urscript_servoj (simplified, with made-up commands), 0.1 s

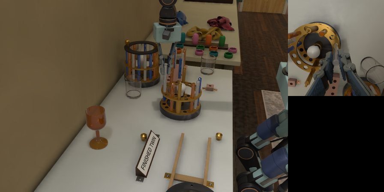R joints -23 33 -16 88 10 61 71, 557 117 199, 0 0 -100, 91 41 0, 12. Torso joints 322. Base. Camera 371 1114 669, 23 -83 -51, -96 -27 0
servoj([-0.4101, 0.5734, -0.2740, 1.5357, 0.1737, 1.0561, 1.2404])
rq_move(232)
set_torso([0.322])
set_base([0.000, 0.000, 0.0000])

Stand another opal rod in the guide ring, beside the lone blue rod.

servoj([-0.4086, 0.6013, -0.2667, 1.5637, 0.1819, 1.0001, 1.2355])
rq_move(255)
set_base([0.000, 0.000, -0.0001])
